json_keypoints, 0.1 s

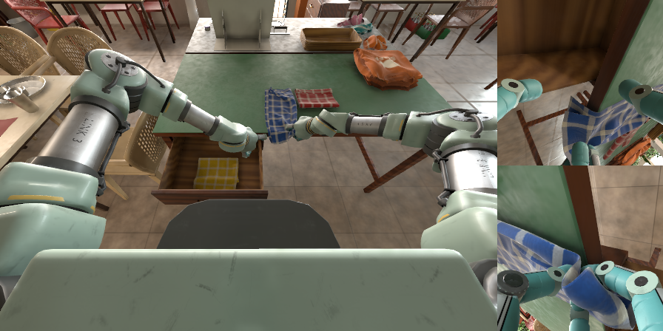R 641 -204 818, 60 24 -76, -68 66 -32, 4, tips 0 -11 143, 8 3 142, -9 4 143. L 562 -17 835, 58 -27 -77, 69 66 30, 79, tips 0 48 147, 41 -24 147, -41 -24 146. Base. Head 0 58. Camera 96 -2 1389, 53 0 -85, 0 -100 0
{"right": {"points": [569.5, -233.6, 909.8, 649.2, -212.2, 821.8, 633.2, -196.6, 814.3], "thumb": [0.0, -10.8, 143.4], "index": [8.0, 3.0, 142.4], "middle": [-9.0, 4.5, 142.8]}, "left": {"points": [492.5, 15.3, 927.3, 596.5, 16.0, 849.7, 527.9, -49.1, 820.4], "thumb": [0.0, 47.9, 146.8], "index": [41.1, -23.6, 146.8], "middle": [-40.8, -23.6, 146.4]}, "base": [0.0, 0.0, 0.000], "head": [-0.001, 1.012]}

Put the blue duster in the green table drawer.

{"right": {"points": [569.0, -233.4, 911.0, 647.4, -210.8, 822.4, 633.9, -197.6, 816.0], "thumb": [0.0, 1.3, 137.5], "index": [-7.0, -3.9, 133.4], "middle": [7.1, -4.5, 132.9]}, "left": {"points": [492.6, 15.2, 927.2, 596.7, 16.0, 849.6, 527.9, -49.3, 820.2], "thumb": [0.0, 47.4, 146.8], "index": [41.5, -23.7, 146.8], "middle": [-41.2, -23.7, 146.4]}, "base": [0.0, -0.1, 0.000], "head": [-0.003, 1.010]}
